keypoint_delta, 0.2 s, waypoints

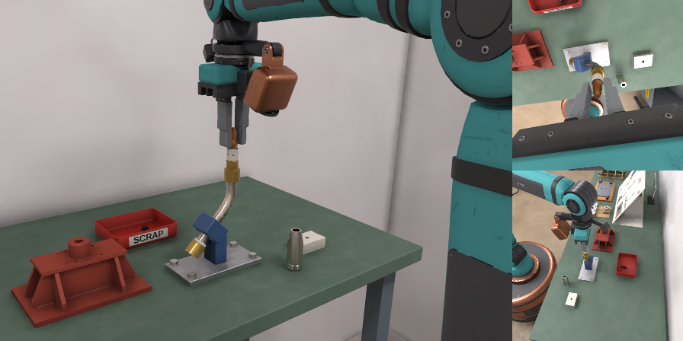R -32 199 846, 0 100 0, 72 0 69, 22. Camera 1222, 1 29 96, 100 -3 0

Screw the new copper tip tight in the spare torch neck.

R501500499515499491481499513
